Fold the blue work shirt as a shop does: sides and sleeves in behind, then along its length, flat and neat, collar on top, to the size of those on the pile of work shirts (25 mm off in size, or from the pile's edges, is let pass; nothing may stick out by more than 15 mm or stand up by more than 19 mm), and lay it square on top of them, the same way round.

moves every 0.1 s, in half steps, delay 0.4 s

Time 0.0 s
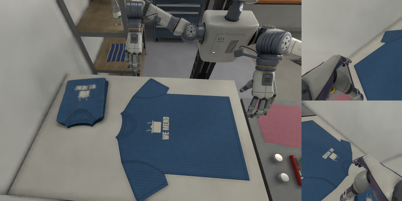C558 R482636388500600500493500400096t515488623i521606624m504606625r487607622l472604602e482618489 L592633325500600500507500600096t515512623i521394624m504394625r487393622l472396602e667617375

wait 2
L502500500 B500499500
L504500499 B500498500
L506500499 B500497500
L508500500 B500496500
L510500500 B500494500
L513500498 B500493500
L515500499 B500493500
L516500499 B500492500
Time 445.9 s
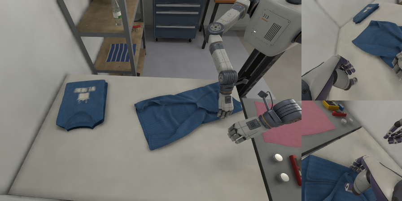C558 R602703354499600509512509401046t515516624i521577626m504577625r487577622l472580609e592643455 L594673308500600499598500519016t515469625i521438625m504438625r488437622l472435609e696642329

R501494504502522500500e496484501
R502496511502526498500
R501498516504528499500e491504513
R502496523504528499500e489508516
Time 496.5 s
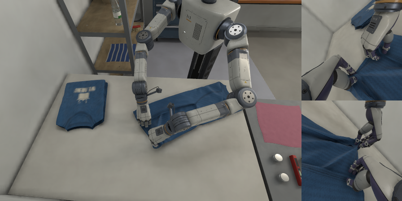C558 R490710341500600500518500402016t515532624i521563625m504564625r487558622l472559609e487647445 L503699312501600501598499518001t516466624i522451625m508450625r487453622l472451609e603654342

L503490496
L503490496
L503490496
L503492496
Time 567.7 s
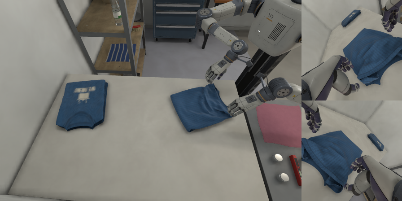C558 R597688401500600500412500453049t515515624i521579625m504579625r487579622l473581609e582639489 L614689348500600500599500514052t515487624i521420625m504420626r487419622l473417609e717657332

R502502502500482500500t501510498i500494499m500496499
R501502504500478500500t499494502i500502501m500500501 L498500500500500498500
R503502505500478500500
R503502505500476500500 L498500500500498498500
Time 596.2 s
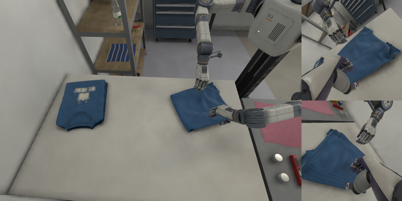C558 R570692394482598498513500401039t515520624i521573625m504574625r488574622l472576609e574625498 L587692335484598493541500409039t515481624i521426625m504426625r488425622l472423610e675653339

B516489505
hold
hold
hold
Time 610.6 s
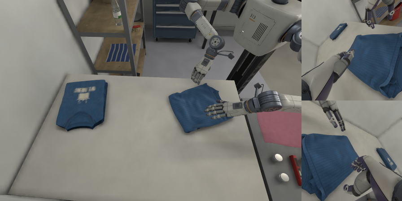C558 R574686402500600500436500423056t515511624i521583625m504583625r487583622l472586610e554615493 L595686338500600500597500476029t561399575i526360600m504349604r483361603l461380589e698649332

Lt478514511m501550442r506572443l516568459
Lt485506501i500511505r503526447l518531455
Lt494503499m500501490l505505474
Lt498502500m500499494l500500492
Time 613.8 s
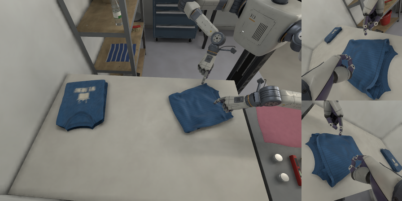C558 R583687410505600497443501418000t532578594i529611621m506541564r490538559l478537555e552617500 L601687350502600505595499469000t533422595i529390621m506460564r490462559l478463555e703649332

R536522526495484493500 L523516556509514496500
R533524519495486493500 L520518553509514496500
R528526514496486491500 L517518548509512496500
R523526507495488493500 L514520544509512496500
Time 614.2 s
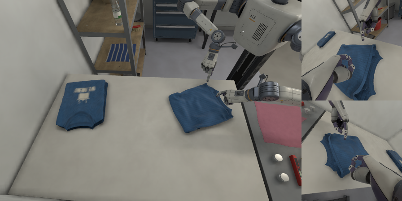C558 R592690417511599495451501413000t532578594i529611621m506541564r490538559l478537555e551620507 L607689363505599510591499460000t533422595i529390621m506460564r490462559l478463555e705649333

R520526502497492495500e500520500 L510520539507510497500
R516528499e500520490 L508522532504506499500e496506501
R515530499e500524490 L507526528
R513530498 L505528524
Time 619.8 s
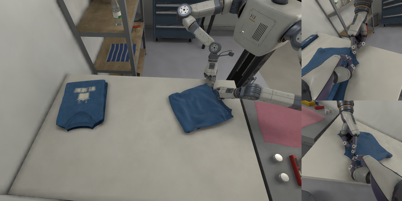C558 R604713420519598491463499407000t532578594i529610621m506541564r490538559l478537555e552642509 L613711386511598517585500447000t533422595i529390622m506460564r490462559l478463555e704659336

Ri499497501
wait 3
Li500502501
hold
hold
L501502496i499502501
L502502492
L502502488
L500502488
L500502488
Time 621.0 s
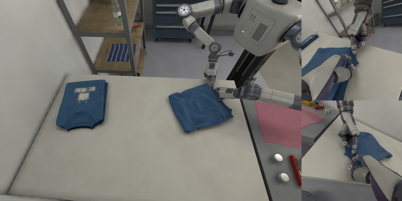C558 R604712420519598491463499407000t532578594i529610621m506541564r490538559l478537555e552642509 L613712386511598518585500447000t533422595i529390621m506460564r490462559l478463555e704659336

Ri499497502 L502502488i499503501
L503502486
L502502488
Ri499497501 L502502490
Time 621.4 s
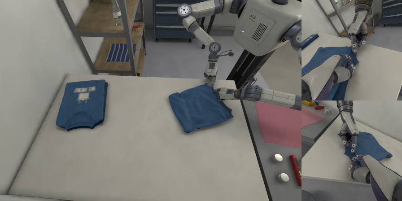C558 R604712420519598491463499407000t532578594i529610621m506541564r490538559l478537555e552642509 L613712384511598518585500447000t533422595i529390621m506460564r490462559l478463555e705659336

hold
hold
Ri499498500 Li499501500
hold
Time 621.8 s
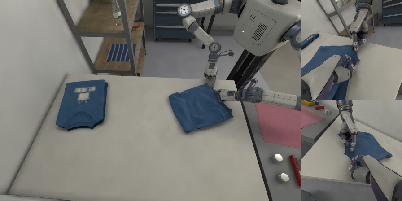C558 R604712420519598491463499407000t532578594i529610622m506541564r490538559l478537555e552642509 L614712381511598518585500447000t533422595i529391622m506460564r490462559l478463555e706657335

hold
L502494500
L504488499i499501501
L504482499
L502480502i500499500
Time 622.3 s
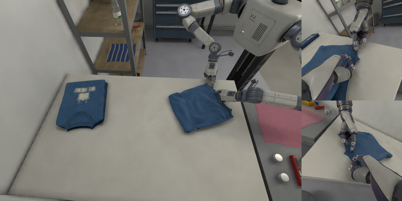C558 R604712420519598492463499407000t532578594i529610621m506541564r490538559l478537555e552642509 L614712381511598518585500447000t533422595i529390621m506460564r490462559l478463555e706657335

L498482508
L498488512i501499499
Ri500497501 L494492519
L491494523
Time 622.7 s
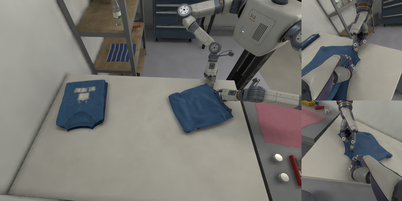C558 R604712420519598492463499407000t532578594i529610621m506541564r490538559l478537555e552642509 L615709381511598517585500447000t533422595i528391622m506460564r490462559l478463555e707656335

L489498524
L492500519
L496500511
hold
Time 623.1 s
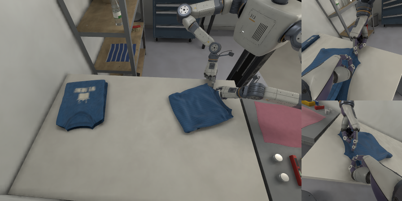C558 R604712420519598492463499407000t532578594i529610621m506541564r490538559l478537555e552642509 L614707384511598517585500447000t533422595i529390621m506460564r490462559l478463555e706656335

hold
Ri499498501
hold
L500504500
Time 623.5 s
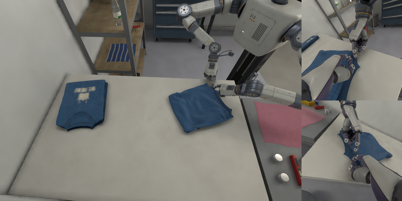C558 R604712420519598492462499407000t532578594i529610621m506541564r490538559l478537555e552642509 L612706387511598517585500447000t533422595i529390621m506460564r490462559l478463555e703658335

L498508500
L496512499
L496514499
L496516499
L494514499
L494512499
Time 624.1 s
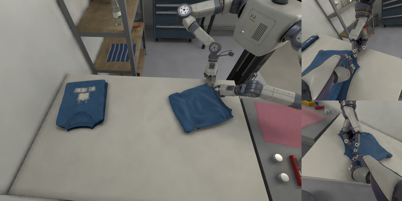C558 R604712420519598492463499407000t532578594i529610621m506541564r490538559l478537555e552642509 L612708387511598517585500447000t533422595i529390621m506460564r490462559l478463555e703659335

L496510499
hold
Ri499498501 L498502498
L498502498500500500500i499500501
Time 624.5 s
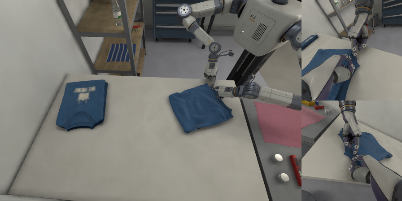C558 R604712420519598492463499407000t532578594i529610621m506541564r490538559l478537555e552642509 L611711387511598517585500447000t533422595i529390621m506460564r490462559l478463555e702661336

hold
hold
Li498501500
hold
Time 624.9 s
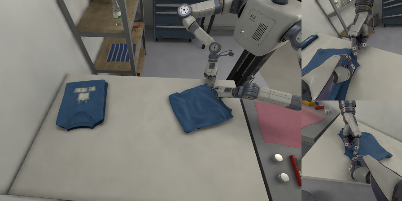C558 R604712420519598491463499407000t532578594i529610621m506541564r490538559l478537555e552642509 L611711387511598518585500447000t533422595i530390621m506460564r490462559l478463555e702661336

hold
L500504500i499501500
Ri499497501
Li499502501
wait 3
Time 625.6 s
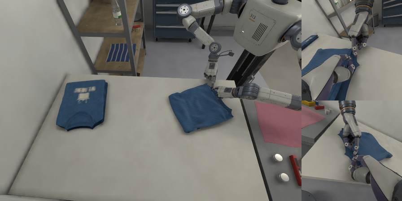C558 R604712420519598491463499407000t532578594i529610621m506541564r490538559l478537555e552642509 L611712387511598518585500447000t533422595i529389621m506460564r490462559l478463555e702661336

hold
L501504494
L502504490
L502502490i498503501
L502502488
L502504488
L502504488
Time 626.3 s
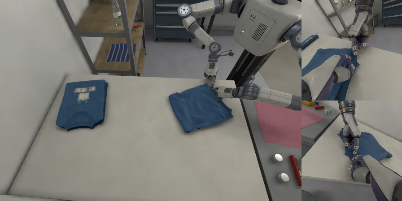C558 R604712420519598491463499407000t532578594i529610621m506541564r490538559l478537555e552642509 L611712386511598518585501447000t533422595i529389621m506460564r490462559l478463555e702661336

L502502488
L502504488i498504502
hold
Li498505502
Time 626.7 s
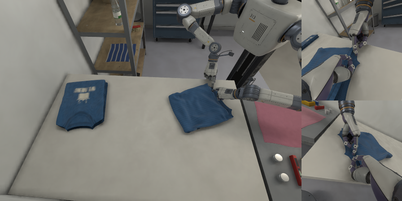C558 R604712420519598491463499407000t532578594i529610621m506541564r490538559l478537555e552642509 L612712384511598518585501447000t533422595i529389621m506460564r490462559l478463555e703660336

hold
Li497506502
Ri500498501
hold
R500500500 L500500498
R502494502i499497501 L502494500i498505501
R501486504 L504486501
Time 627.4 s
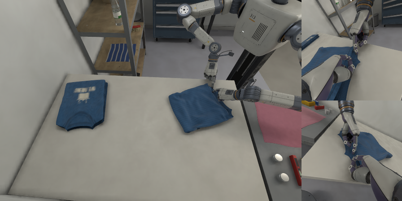C558 R604712420519598491463499407000t532578594i529610621m506541564r490538559l478537555e552642509 L612712383510598518585501447000t533422595i529390621m506460564r490462559l478463555e704659336

R501478504i499499500 L506478501
R501476504500498502500i500502499 L508474502i500499500
R502476502499492506500 L510476500498500498500i502497499
R498474500496486509500 L513478495i502496499
R492474498491480514500 L517478489
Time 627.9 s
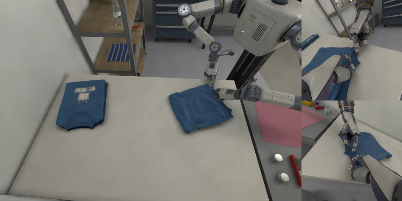C558 R604711421520598492463500407000t532578594i528608622m506541564r490538559l478537555e552641510 L612710383511598518585500447000t533422595i527394622m506460564r490462559l478463555e704659336

R486474497488476518500 L518480481
R479476494488474520500e497464514 L520482473
R471478490488476520500e497462516 L519484467
R466482489488478518500e500472518 L520488461
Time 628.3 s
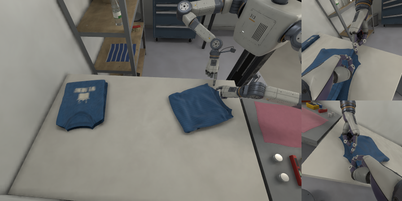C558 R604706421516598491468497405000t532578594i528610621m506541564r490538559l478537555e552637510 L614705383512598517585499447000t533422595i528392622m506460564r490462559l478463555e706656335

R466486489491480514500e500478520 L518492461
R469490490491482513500 L515494464
R472494488492484511500 L515498468
R476496489494488509500 L514500472
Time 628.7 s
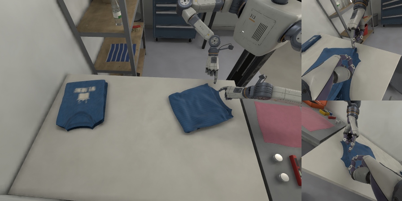C558 R599700420504599484487485402000t532578594i528610621m506541564r490538559l478537555e551630514 L619701378512598517585499447000t533422595i529390621m506460564r490462559l478463555e711650334

R479496492496492507500 L509500477
R491498496 L504500489
hold
hold
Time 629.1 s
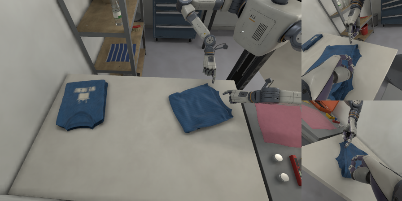C558 R592698417497597478502478402000t532578594i528610621m506541564r490538559l478537555e551626517 L622700370512598517585499447000t533422595i529390621m506460564r490462559l478463555e716645334

hold
Rt500496505m500499502
Rt498476522i497499502m500498517r500497508l500499502
Rt492448531i495497502m499519548r499504539l501497520
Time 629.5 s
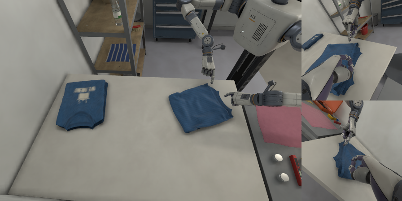C558 R589697416494597476507477403000t532578594i528610621m506541564r490538559l478537555e551625518 L624700367512598517585499447000t533422595i529390621m506460564r490462559l478463555e717644334

Rt487426523i494496503m499549556r496538560l499515546
Rt486440508i496497501m499560538r497562549l494553548
Rt490460497r499556521l492564525
Rm500523500r501530502l496549499
Rm500511499r500514498l500519495
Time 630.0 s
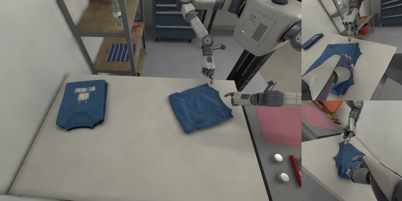C558 R589697416494597476506477403020t528542623i524608623m505546602r490536587l479533569e551625517 L624700367512598517585499447000t533422595i529390621m506460564r490462559l478463555e717644334

Rt499497499r500509499l501506497
Rl500503498
hold
hold
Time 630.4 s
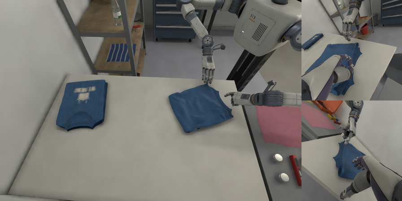C558 R589697416494597476506477403096t516491624i522606624m504600626r488598623l471596606e551625517 L624700367512598517585499447000t533422595i529390621m506460564r490462559l478463555e717644334

R498504498500498500500t500508501i499487501m500491500r500492500l500491504
R497506493500496500500t500512501i499483501m500488500r500488500l500489505
R496508491502496500500t500515501i500486501m500488500r500489500l500488504
R496510489502496500500t500513500i500487500m500488500r500489500l500495501
R494512489502494500500t500513500i500494500m500488500r500489500l500496500
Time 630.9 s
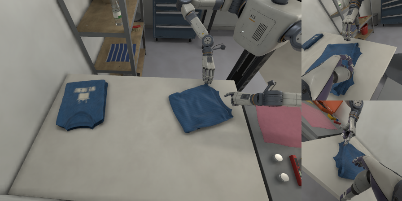C558 R589697416494597476506477403096t515488623i522606624m504606625r488607622l473601604e551625517 L624700367512598517585499447000t533422595i529390621m506460564r490462559l478463555e717644334

R494516489502494500500t500505500i500495500m500489500r500489500l500496500
R496518489502494500500t500505500i500497500m500495500r500495500
R498520491502494500500m499500500r500496500
R498520491t500513499i500493500m500498500
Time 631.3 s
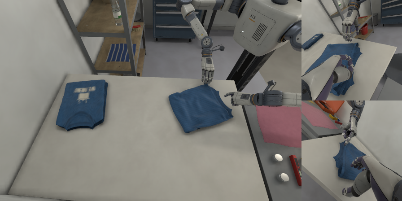C558 R589699414495597477509477403070t515504624i521587625m504591625r488592622l473586610e551624515 L624700367512598517585499447000t533422595i529390621m506460564r490462559l478463555e717644334

R499520494t500504500i500498500m500498500
R499518496t500498500i500501500
R498514498
R500512498
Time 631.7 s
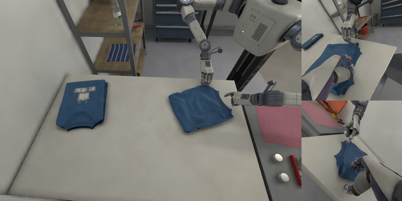C558 R588703412496597478514479403054t515512624i521581625m504582625r488583622l473583610e551624512 L624700367512598517585499447000t533422595i529390621m506460564r490462559l478463555e717644334

R500510498
hold
hold
hold
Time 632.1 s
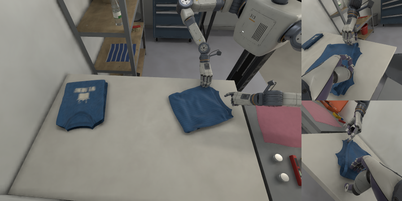C558 R587707411496598478514479403051t515514624i521580625m504580625r488581622l473583610e551629510 L624700367512598517585499447000t533422595i529390621m506460564r490462559l478463555e717644334

R500500498t500505500i500495500m500495500r500495500l500497500
R501502496
R501502494t500505500i500495500m500495500r500495500l500497500
R504500493t500504500i500495500m500495500r500495500l500497500
R504500493t500504500i500495500m500495500r500495500l500497500
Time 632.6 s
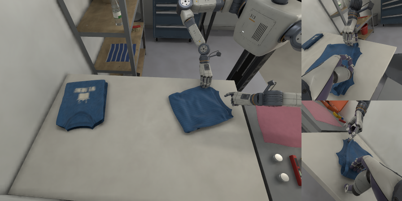C558 R588708411496597478514479403051t515513624i521580625m504580625r488581622l473583610e551629510 L624700367512598517585499447000t533422595i529390621m506460564r490462559l478463555e717644334

R501502494t500504500i500495500m500495500r500494500l500497500
R501502494t500504500i500495500m500495500r500494500l500497500
R503500495t500504500i500495500m500495500r500494500l500497500
R501500494t500504500i500495500m500495500r500494500l500497500
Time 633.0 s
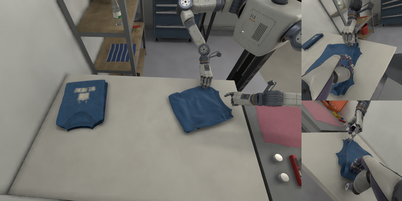C558 R588708409496598478514479403039t515519624i521573625m504574625r488575622l473579610e551630509 L624700367512598517585499447000t533422595i529390621m506460564r490462559l478463555e717644334

R501500494t500504500i500495500m500495500r500494500l500496500
Rt500504500i500495500m500495500r500494500l500496500
Rt499504500i500495500m500495500r500494500l500496500
Rt499504500i500495500m500495500r500494500l500495500
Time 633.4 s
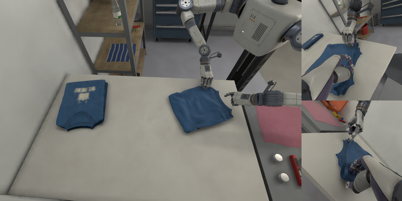C558 R588708408496598478514479403027t515524624i521566625m504566625r488566622l473574610e551630507 L624700367512598517585499447000t533422595i529390621m506460564r490462559l478463555e717644334

Rt500505500i500494500m500495500r500494500l500495500
Rt500505500i500494500m500495500r500494500l500494500
Rt500505500i500494500m500495500r500494499l500494500
Rt500505500i500494500m500494500r500494499l500494500
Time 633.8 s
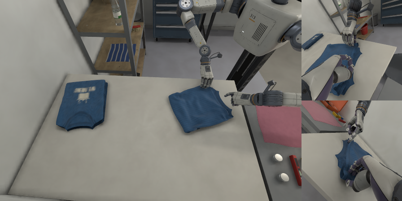C558 R589708407496598478514479403016t515529624i521560626m504560625r488558622l472569610e551630507 L624700367512598517585499447000t533422595i529390621m506460564r490462559l478463555e717644334

Rt500505500i500493499m500494500l500494500
Rt500506500i500494499m500494500r500497500l500494500
Rt500506499i500495498l500494500
Rt500508499l500494499
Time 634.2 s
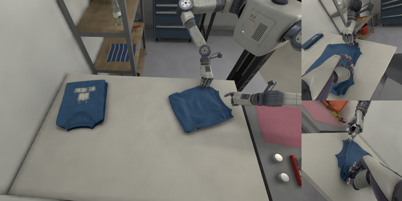C558 R589708407496597478514479403005t515534625i521554626m504554626r488551622l472563610e551630507 L624700367512598517585499447000t533422595i529390621m506460564r490462559l478463555e717644334

Rt501511497i499495498m500497498l501494499
Rt503526490i498487495m501493496
R500498498498500500500t505539479i497479490m501489493
R500496498494500499500t506541476i498476488m501488493
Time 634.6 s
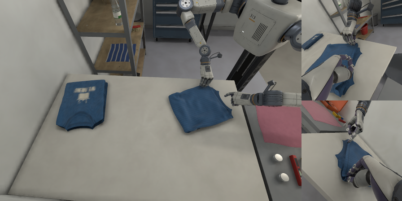C558 R589708407496598478514479403000t515537625i521550626m504548626r488547621l472555610e551630507 L624700367512598517585499447000t533422595i529390621m506460564r490462559l478463555e717644334

R503492496488500498500t506533479i498477488
R503488496484498497500t506531481m501489494
R503486496482498496500
R501484494480498496500t507531481
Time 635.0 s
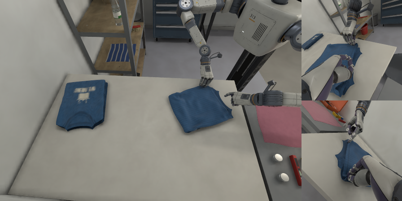C558 R589708407496597478514478403000t515546623i520550625m505546625r488547621l473549609e551630507 L624700367512598517585499447000t533422595i529390621m506460564r490462559l478463555e717644334

R501488494484500497500
R501492496488500498500t502496502i499500500m501503500r500504500l500502501
R500494498492500498500i499501500l500504500
Rt501497500i500499500m500503500
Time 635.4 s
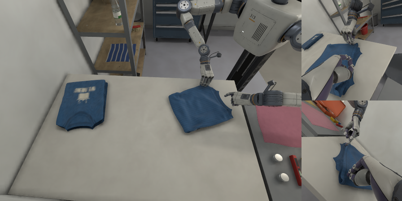C558 R589705406498594466515467407000t513548622i522548625m504546625r488547621l473549609e552639515 L624700367512598517585499447000t533422595i529390621m506460564r490462559l478463555e717644334

Rt501503498i500495498m499500500
Rm499500500
Rt500498500i500498499m499502500
R502500502502502500500t500492501i500503501m499506501r499505501l499504501e498494498 L500500498
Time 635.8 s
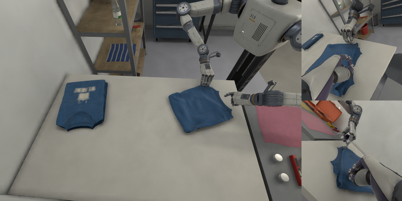C558 R589704405500591459514460410000t514546623i521552626m504548625r488549621l473551609e553643518 L624700367512598517585499447000t533422595i529390621m506460564r490462559l478463555e717644334

R502496502502508500500t500478503i502516503m499520503r499516502l497514503e499494494 L501500496
R502494502502512498500t500467502i501529501m499526502r500526501l498523502e501500496 L501500494
R502494502504514499500t500472500m500522500r500526499l501524499
R502494502506514499500i498518498m501514498 L503500496
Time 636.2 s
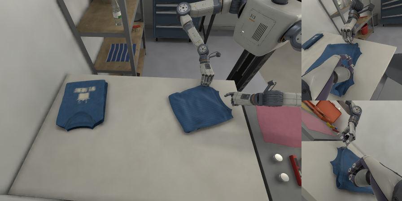C558 R589703405500591459514459410000t514547622i523552626m503549625r488551621l473553609e553643518 L624700367512598517585499447000t533422595i529390621m506460564r490462559l478463555e717644334

R502494502506516499500i498507498m501509499r500507499l502509498 L503500495
R504494503504518499500 L502498492
R504494503506520499500t501500501m501502500 L501498494
R504492503506520499500i499499500l500501500 L503500495500500502500
